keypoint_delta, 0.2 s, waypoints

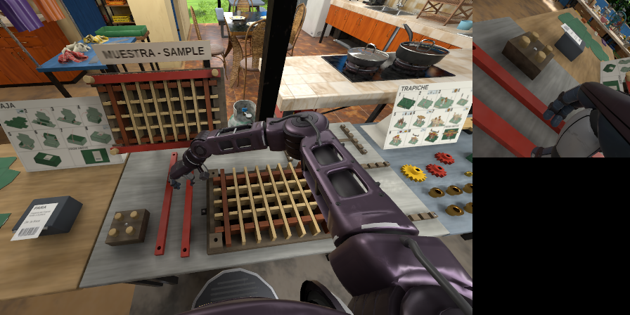R -182 509 304, 1 100 0, -99 1 -12, 34, tips 12 16 105, 20 62 105, 6 62 105, -9 34 56, -18 33 50. Base. Camera 601, 0 76 64, 100 0 0

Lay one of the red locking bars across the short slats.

R495532502504501502495501501t500500500i500501500r500500500l500500500 B500500500
